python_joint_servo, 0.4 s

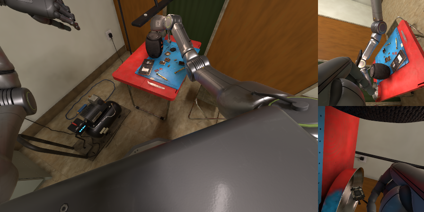R joints 58 22 53 35 -43 -86, 1004 -331 85, 80 -40 -45, 46 89 2, 0, tips 21 47 128, 23 61 129, 8 53 77, -12 50 68, -26 49 62. L joints 63 29 90 82 -97 -72, 731 153 263, 58 -31 -75, 36 93 -11, 11, tips 18 -35 148, 18 -77 150, 7 -52 88, -12 -48 78, -26 -46 71. Torso joints 200. Camera 120 -23 474, 49 -18 -85, -33 -94 0
right.servo_j([1.016, 0.387, 0.927, 0.610, -0.745, -1.496])
right.gripper.move(0.000)
right.move_thumb(0.021, 0.047, 0.128)
right.move_index(0.023, 0.061, 0.129)
right.move_middle(0.008, 0.053, 0.077)
right.move_ring(-0.012, 0.050, 0.068)
right.move_little(-0.026, 0.049, 0.062)
left.servo_j([1.101, 0.513, 1.567, 1.427, -1.699, -1.249])
left.gripper.move(0.011)
left.move_thumb(0.018, -0.035, 0.148)
left.move_index(0.018, -0.077, 0.150)
left.move_middle(0.007, -0.052, 0.088)
left.move_ring(-0.012, -0.048, 0.078)
left.move_little(-0.026, -0.046, 0.071)
torso.move(0.200)

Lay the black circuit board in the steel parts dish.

right.servo_j([1.036, 0.386, 0.882, 0.626, -0.763, -1.493])
right.move_thumb(0.021, 0.050, 0.126)
right.move_index(0.023, 0.058, 0.127)
left.servo_j([1.101, 0.513, 1.567, 1.429, -1.698, -1.250])
left.move_ring(-0.012, -0.049, 0.078)
left.move_little(-0.025, -0.047, 0.070)
